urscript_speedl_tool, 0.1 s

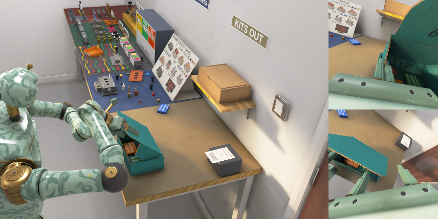R -110 840 1062, 65 70 29, 73 -49 -48, 79. L -145 957 1257, 91 15 39, 40 -3 -91, 2. Base. Camera 1907, 2 56 83, 100 -4 0

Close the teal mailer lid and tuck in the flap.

speedl(in_tool([0.127, -0.010, -0.055, 0.51, -0.39, -0.83]), a=5) # right
rq_move(71) # right
speedl(in_tool([0.000, 0.000, 0.000, 0.00, 0.00, 0.00]), a=5) # left
rq_move(255) # left
set_base([0.000, 0.000, 0.00])
